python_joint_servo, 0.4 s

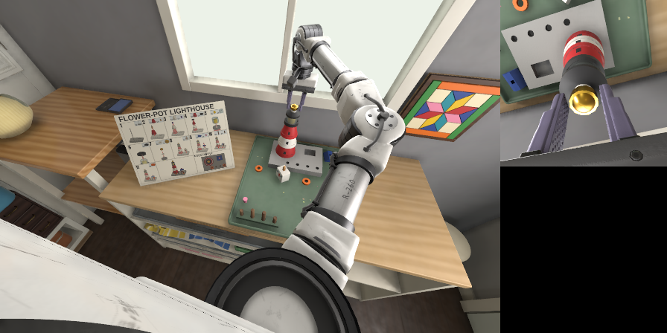R joints 23 99 -86 57 -85 98 -148, 895 67 282, 0 0 -100, -4 100 0, 34. Torso joints 671. Base. Camera 242 24 697, 60 20 -78, 32 -95 0
arm.servo_j([0.398, 1.727, -1.498, 0.988, -1.484, 1.717, -2.577])
arm.gripper.move(0.034)
torso.move(0.671)
base.move(0.000, 0.000, 0.000)

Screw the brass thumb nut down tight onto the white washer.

arm.servo_j([0.398, 1.725, -1.498, 0.989, -1.485, 1.716, -2.577])
arm.gripper.move(0.000)
